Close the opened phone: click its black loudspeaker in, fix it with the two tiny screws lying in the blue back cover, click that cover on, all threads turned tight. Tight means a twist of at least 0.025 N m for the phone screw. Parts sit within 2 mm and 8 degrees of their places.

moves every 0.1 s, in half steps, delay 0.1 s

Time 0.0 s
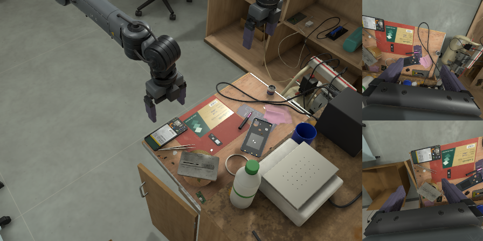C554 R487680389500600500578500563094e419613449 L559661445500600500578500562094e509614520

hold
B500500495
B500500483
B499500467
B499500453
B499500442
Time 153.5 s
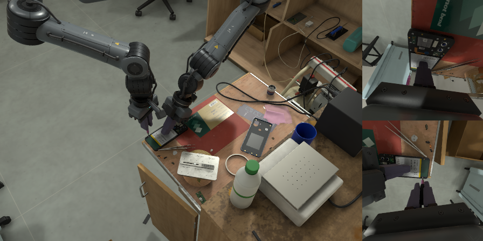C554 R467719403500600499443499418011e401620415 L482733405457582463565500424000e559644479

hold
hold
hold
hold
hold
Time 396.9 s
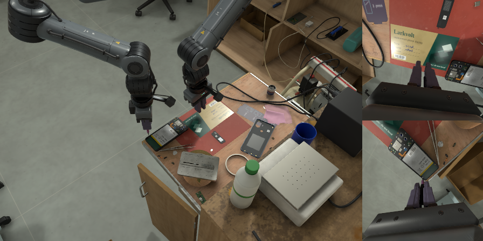C554 R468718402500600500507500400011e402619415 L515728429511599509425514436013e551617465

R500504500
R500504500
R500504500500508500500
R498504501500542500500
R498504501500580500500
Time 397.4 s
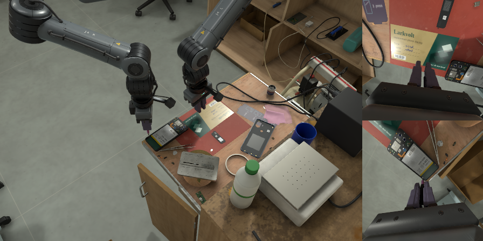C554 R468719402500600500500500400011e402619415 L515728429511599509425514436013e551617465

R498504501500598500500e497512497
R500504500500600500500e500504500
R500504500500600500500e500504500
R498504501500592500500e502502499
R498504501500556500500
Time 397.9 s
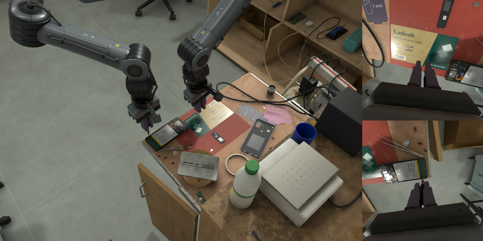C554 R467719402500600500420500439011e401622415 L515728429511599509425514436013e551617465

R498504501500520500500
hold
hold
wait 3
R501504502500460500500
R501504502500420500500
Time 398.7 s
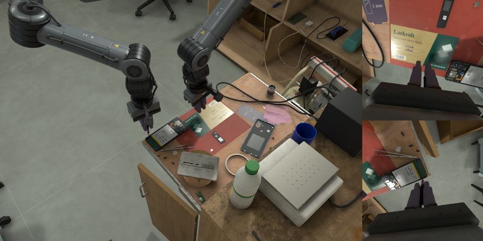C554 R467719402500600500411500454011e401622415 L515728429511599509425514436013e551617465

R500504503500408500500
R500504503500408500500
R500504503500402500500
R500504503500398500500e514468507
R500504503500396500500
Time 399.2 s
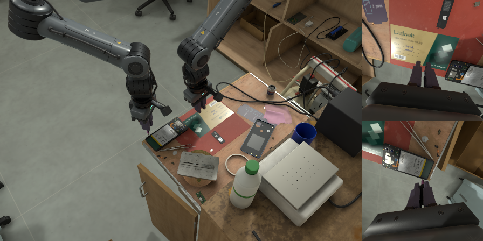C554 R468719402500600500475500403011e403616416 L515728429511599509425514436013e551617465

R500504503500394500500
R500504503500394500500
R500504503500402500500
R500504503500440500500
hold
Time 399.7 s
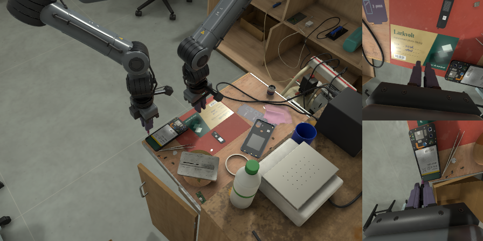C554 R468719402500600500566500425011e407608418 L515728429511599509425514436013e551617465

hold
hold
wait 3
R497504505493500495500
R494504508485500489500
R492504509484500487500
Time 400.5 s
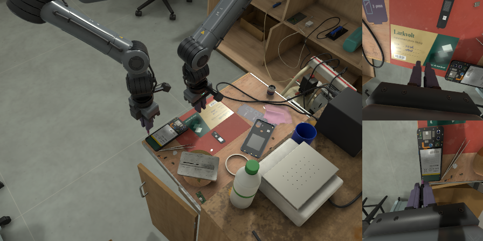C554 R467719403501600498573497431011e406606418 L515728429511599509425514436013e551617465

R491506511487500488500
R492506512487500488500e467504489 L501500502
R493504511487500488500e466516487
R495504507492500494500e477514491
R497504503499500498500
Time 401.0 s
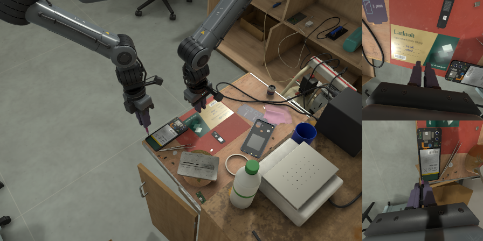C554 R465719405514597482571478433011e397606415 L515728429511599509425514436013e551617465

hold
hold
hold
hold
R501502502
hold
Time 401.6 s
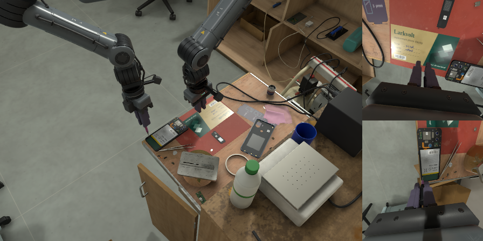C554 R465719406515597481571476434011e396607415 L515728429511599509425514436013e551617465

hold
R497506505492500494500
R492506509484500487500 L500500500
R489508512483500486500
R491508511486500486500
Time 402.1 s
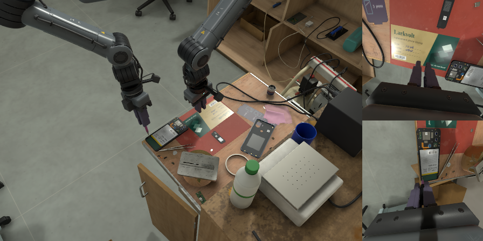C554 R465720406520595475570469436011e394607414 L515728429511599509425514436013e551617465

R491508511486500486500
R492508509485500489500e479520494
R495506507492500494500e485522494
Re493508498
R500502503
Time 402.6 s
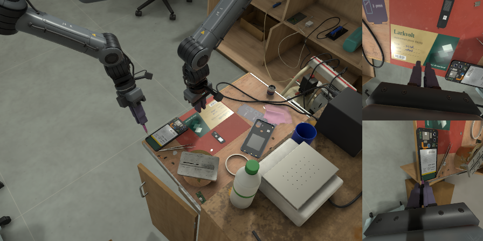C554 R463721408531587461565451441011e388611413 L515728429511599509425514436013e551617465

hold
hold
hold
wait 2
R498502504
hold
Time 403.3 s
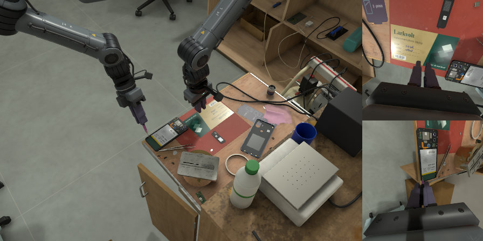C554 R463721409531587462565451441011e388611413 L515728429511599509425514436013e551617465

R498504504500500500500
R497506505493500495500e486522496
R494508508488500489500e469540492
R492510509486500486500e469540492
R492510509484500487500e475538498
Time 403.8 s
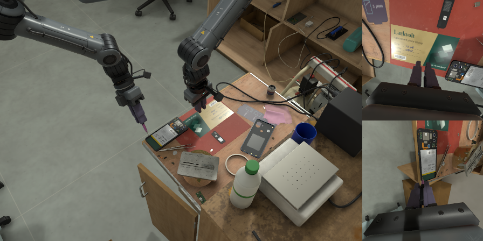C554 R462722410535583456562445444011e385615412 L515728429511599509425514436013e551617465

R494510508484500487500e471542496
R494510508485500489500e480532501
R495506504492500494500e493512501
R498504501
hold
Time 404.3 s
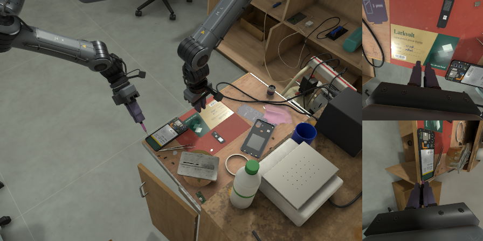C554 R460724412544571445555431454011e380623412 L515728429511599509425514436013e551617465

hold
hold
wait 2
L462502474
L425502448
L409502439
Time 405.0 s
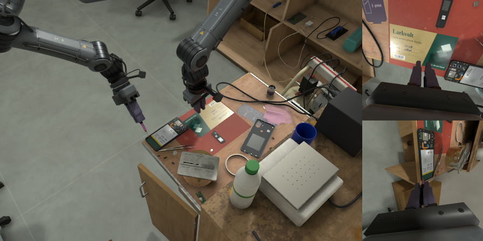C554 R461724412544571445555431453011e380623412 L512728427511599509425514436013e548618463

L411504439
L413504440
L414504442e404510458
L417504445
L425506448
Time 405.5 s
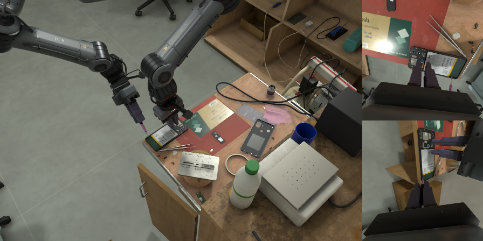C554 R460724412543572445555431453011e380623412 L487729411511599509425514436013e524622449

L438510461
L453512472
L466516482
L477518488
L488512495
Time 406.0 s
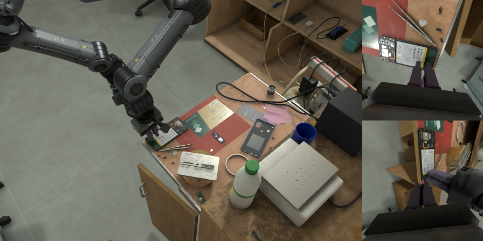C554 R460724412543572446555431453011e380623412 L471732401511599509425514436013e504627445

hold
hold
hold
hold
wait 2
R498496504 L507488502
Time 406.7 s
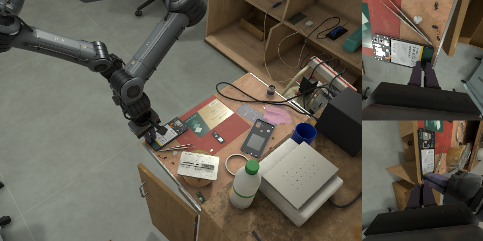C554 R460724412543572446555431453011e380623412 L469734400511599509425514436013e502629444

R495492507 L517476504
R495492504 L540480519
R500496500503502500500 L562490539
R509496498510510502500 L577494550
R512494495518518506500 L579496553
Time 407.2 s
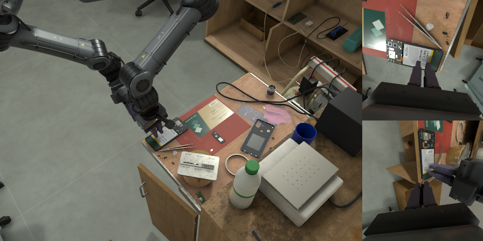C554 R459723412543572446555432452011e379622411 L478730404511599509425514436013e513625446

R511492491523522509500 L579496553e587480531
R509492489526524509500 L579496553e582478535
R509490489523524509500 L579496556
R511490491523522509500 L578498555
R511494491525522508500 L581498555
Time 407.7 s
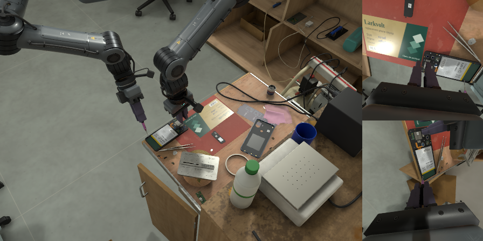C554 R462720410528585456547448429011e383625412 L500728419511599508425513436013e538620455

R509494489525524508500 L574496550
R508494488523524509500 L544498531
R510494487522522507500 L513500510
R508496485522522507500
R506496485525522508500
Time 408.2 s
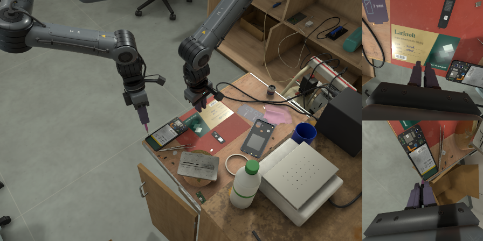C554 R465719408513595473532470410011e389625413 L515728430510599509425514436013e551618465

R508496488525522508500 L500500500500500500500
R507498486525524508500e529494507
R507500486525524508500e533490508 L500500500
R506498485521520506500e532486507
R504498492512512505500e522492507
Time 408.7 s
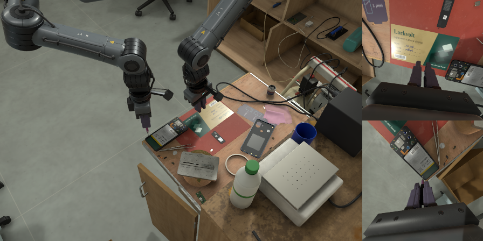C554 R467718404502600495512495401011e397624414 L515728429510599509425514436013e551618465

R502498496e510494505
R500502500500500500500
hold
hold
hold
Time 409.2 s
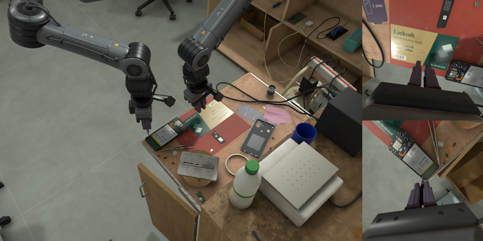C554 R467718402500600500506500400011e400623415 L515728429510599509425514436013e551618465

hold
R500502500
R501504502e506490500
R501504502e507488499
R501504502e504492502
R500504500e503494500
R498504501500508500500
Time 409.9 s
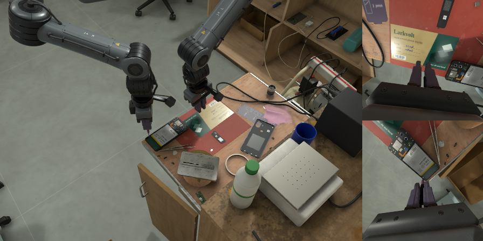C554 R468719403500600500507500400011e401621415 L515728429510599509425514436013e551618465

R498504501500542500500
R497504500500580500500e496510498
R499504498500598500500e498502501
R499504498500600500500e502502499
R498504501500600500500
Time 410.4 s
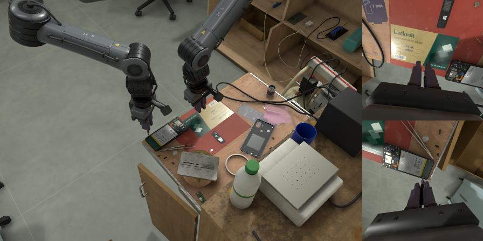C554 R468719403500600500457500410011e401622415 L515728429510599509425514436013e551618465

R498504501500592500500
R498504501500556500500
R500504503500512500500
R500504503500460500500
R500504503500418500500
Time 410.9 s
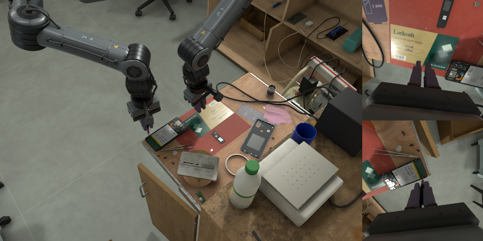C554 R467719402500600500412500452011e400625415 L515728429510599509425514436013e551618465

R500504503500400500500
R501504502501398502500
R501504502501398502500
R500504503500398500500
R500504503500398500500
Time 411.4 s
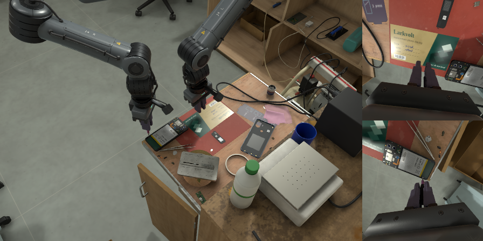C554 R468719402500600500482500402011e402618416 L515728429510599509425514436013e551618465

R500504503500398500500
R500504503500398500500
R498504501500406500500
R498504501500442500500
R498504501500480500500
